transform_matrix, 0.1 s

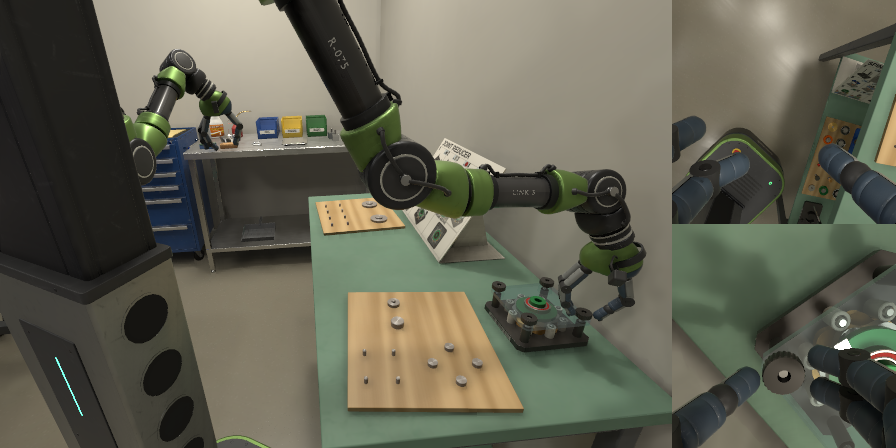R 353 -692 78, 0 11 -99, -4 99 11, 31, tips 0 -24 146, 12 24 147, -12 24 147. L 512 279 307, 18 3 -98, 66 -75 10, 57, tips 0 31 145, 12 -57 147, -12 -29 147. Base. Camera -345 -508 515, 82 40 -41, 42 -91 -3
right matrix: -0.999 -0.043 -0.002 0.353 -0.043 0.993 0.113 -0.692 -0.003 0.113 -0.994 0.078; gripper: 0.031; thumb: 0.000 -0.024 0.146; index: 0.012 0.024 0.147; middle: -0.012 0.024 0.147
left matrix: 0.733 0.657 0.177 0.512 0.663 -0.748 0.029 0.279 0.151 0.096 -0.984 0.307; gripper: 0.057; thumb: 0.000 0.031 0.145; index: 0.012 -0.057 0.147; middle: -0.012 -0.029 0.147
base: 0.000 0.000 0.000

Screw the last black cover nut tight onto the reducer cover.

right matrix: -0.960 -0.280 -0.022 0.352 -0.281 0.955 0.097 -0.693 -0.006 0.099 -0.995 0.076; gripper: 0.032; thumb: 0.000 -0.025 0.146; index: 0.012 0.023 0.147
left matrix: 0.733 0.657 0.177 0.512 0.663 -0.748 0.028 0.279 0.150 0.097 -0.984 0.307; middle: -0.012 -0.030 0.147
